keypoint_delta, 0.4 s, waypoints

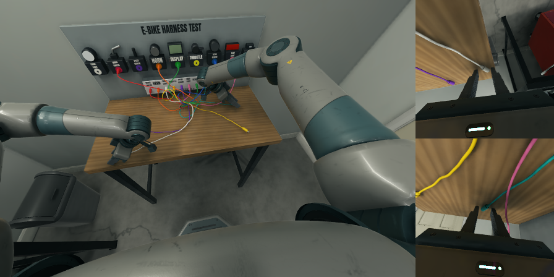R 169 533 648, 69 71 14, -20 0 98, 35. L -408 533 289, -70 71 -4, 5 -1 -100, 37. Base. Camera 556, 0 81 59, 100 0 0

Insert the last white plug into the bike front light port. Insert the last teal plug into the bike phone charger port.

R502506500500500500500500500 L500506500500500500500500500 B501500501
